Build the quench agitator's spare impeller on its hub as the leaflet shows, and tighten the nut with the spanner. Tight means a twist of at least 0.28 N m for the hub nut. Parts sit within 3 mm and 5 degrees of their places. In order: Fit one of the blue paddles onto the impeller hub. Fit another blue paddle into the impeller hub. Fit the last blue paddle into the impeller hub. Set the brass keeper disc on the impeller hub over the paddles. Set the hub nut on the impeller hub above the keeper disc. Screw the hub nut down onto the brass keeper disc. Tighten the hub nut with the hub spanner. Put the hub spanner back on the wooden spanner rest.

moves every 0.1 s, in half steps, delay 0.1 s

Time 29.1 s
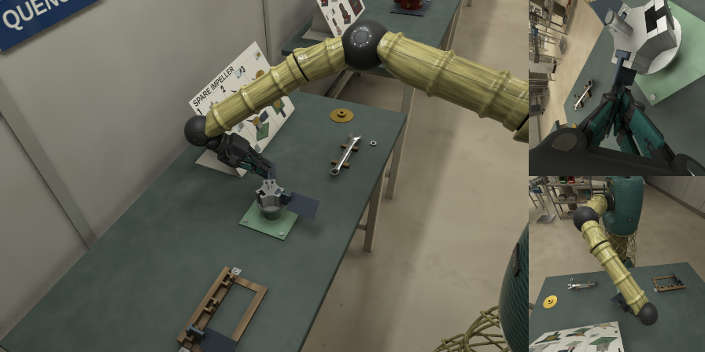C544 R482706477571570502430571498003e549614477

hold
R499500498
hold
hold
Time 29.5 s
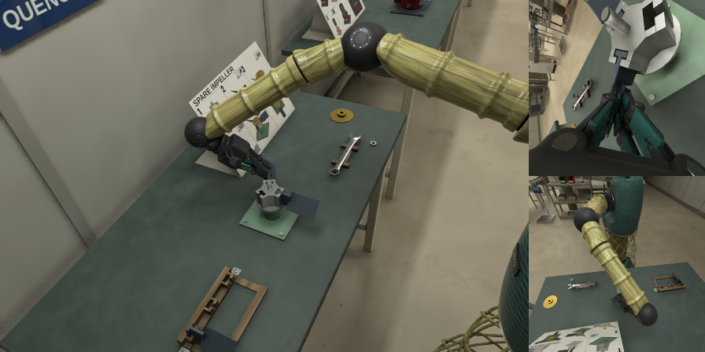C544 R482707477571570502430571498003e549615477

R502498499500500500516
hold
hold
hold
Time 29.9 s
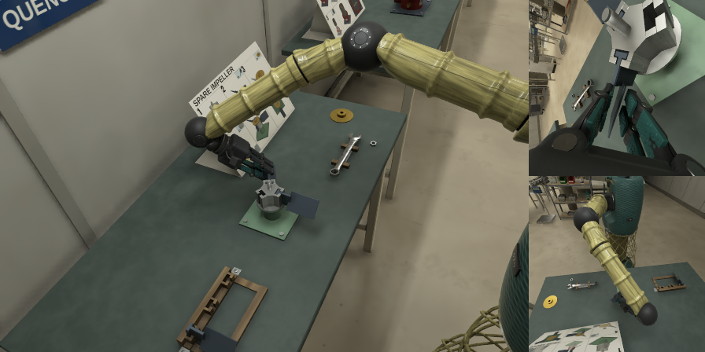C544 R482707477571570502430571498022e549615477

R494494499500500500504
R482480498
R472456497
R470428499
